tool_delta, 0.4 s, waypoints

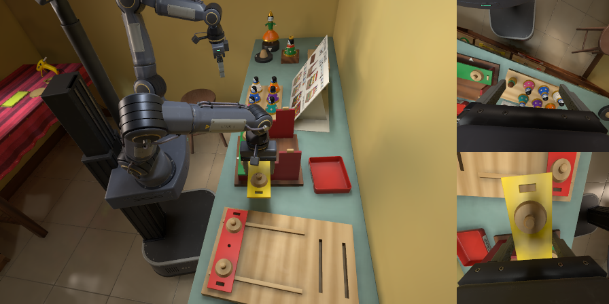R 21 704 570, -1 100 -1, -100 0 9, 73. L -104 589 1077, 0 100 0, -11 0 99, 110. Base. Camera 1670, -9 72 69, 99 12 0

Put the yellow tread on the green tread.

R374497502500499499489 B500500500
